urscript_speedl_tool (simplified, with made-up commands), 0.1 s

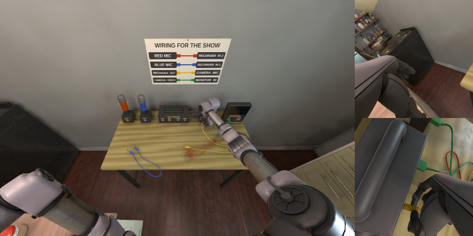R 191 736 588, -61 78 13, 74 63 -23, 0, tips 14 35 107, 22 55 109, 5 45 63, -12 43 56, -28 40 51. L -447 470 73, -4 100 9, 92 7 -40, 96, tips 15 12 123, 26 -105 124, 5 -106 125, -16 -106 122, -40 -102 103. Base. Head -46 49. Camera 780, 0 75 66, 100 0 0

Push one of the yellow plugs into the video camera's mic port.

right: speedl(in_tool([0.024, -0.016, 0.000, 0.00, 0.00, 0.00]), a=5)
right: rq_move(255)
right: set_thumb([0.000, 0.000, 0.000])
right: set_index([0.000, 0.000, 0.000])
right: set_middle([0.000, 0.000, 0.000])
right: set_ring([0.000, 0.000, 0.000])
right: set_little([0.000, 0.000, 0.000])
left: speedl(in_tool([0.000, 0.000, 0.000, 0.00, 0.00, 0.00]), a=5)
left: rq_move(0)
left: set_thumb([0.000, 0.000, 0.000])
left: set_index([0.000, 0.000, 0.000])
left: set_middle([0.000, 0.000, 0.000])
left: set_ring([0.000, 0.000, 0.000])
left: set_little([0.000, 0.000, 0.000])
set_base([0.000, 0.000, 0.00])
set_head([0.00, 0.00])
